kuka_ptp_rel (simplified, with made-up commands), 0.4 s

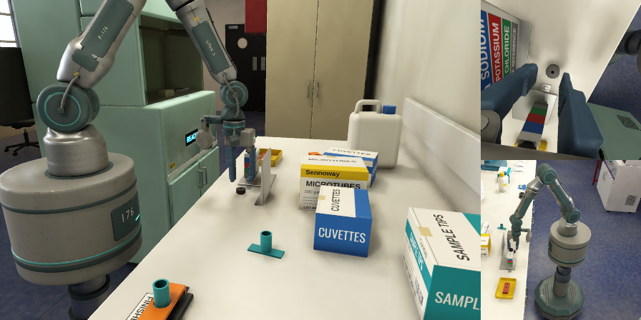R joints -20 28 125 0 26 -65, 441 147 53, 1 0 -100, -100 9 -1, 40. Torso joints 254. Camera 626 -776 399, -17 94 -30, 98 18 -1

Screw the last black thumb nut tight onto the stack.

PTP_REL {A1 -0.46, A2 4.03, A3 -0.45, A4 -0.34, A5 -3.47, A6 14.31}
